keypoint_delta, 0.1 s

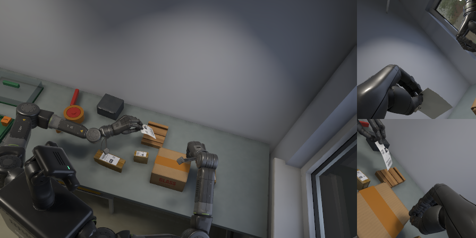R 240 1156 713, -2 99 13, -15 -13 98, 0, tips 14 39 124, 22 48 125, 4 49 125, -12 51 121, -28 53 110. L 1 1170 859, 81 47 34, -44 88 -18, 0, tips 15 -42 123, 21 -52 125, 4 -52 125, -12 -46 121, -27 -50 109. Base. Camera 1387, 13 77 62, 99 -16 0

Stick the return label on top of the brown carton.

R500500500t500504499i500501500m500500500l500500500 L547499479512501457514501453t501485494i498512495m501506497r500500500l500500500 B500500500
